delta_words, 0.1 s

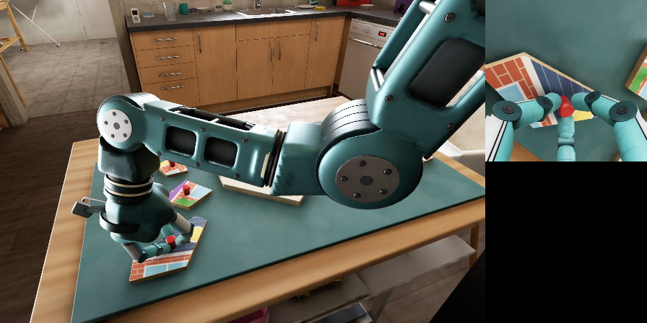R -134 396 326, 17 94 30, 56 -35 75, 15, tips 0 -15 153, 13 8 153, -15 9 153. Base. Camera 436, -1 58 82, 100 1 0

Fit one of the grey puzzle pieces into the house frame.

R right 1 up 4 tipaway 0 close 15t500506497i494497496m509495496 B500500500
